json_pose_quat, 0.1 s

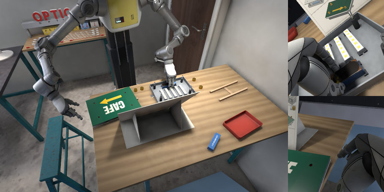R 560 -526 98, 4 57 -82, 99 -11 -3, 71, tips 9 -9 133, 17 109 135, 7 47 80, -11 43 71. L 562 122 30, 0 0 -100, -98 20 0, 23, tips 16 -33 133, 20 -72 135, 3 -72 135, -11 -43 69. Base. Camera 1284 -437 819, -63 30 -71, 47 88 -4
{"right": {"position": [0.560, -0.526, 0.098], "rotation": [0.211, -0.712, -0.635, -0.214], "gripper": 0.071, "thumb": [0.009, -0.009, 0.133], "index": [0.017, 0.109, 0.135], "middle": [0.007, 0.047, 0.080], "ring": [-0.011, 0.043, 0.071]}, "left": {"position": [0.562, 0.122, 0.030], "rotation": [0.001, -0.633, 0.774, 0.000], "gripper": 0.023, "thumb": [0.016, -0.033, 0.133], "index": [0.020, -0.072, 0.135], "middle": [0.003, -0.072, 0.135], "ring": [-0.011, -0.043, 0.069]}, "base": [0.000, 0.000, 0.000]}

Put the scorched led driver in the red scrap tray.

{"right": {"index": [0.017, 0.111, 0.135], "ring": [-0.010, 0.043, 0.071]}, "left": {"position": [0.563, 0.123, 0.037], "rotation": [0.002, -0.635, 0.772, 0.000], "gripper": 0.008, "thumb": [0.023, -0.084, 0.102], "index": [0.022, -0.041, 0.123], "middle": [0.006, -0.044, 0.120], "ring": [-0.011, -0.043, 0.066]}}
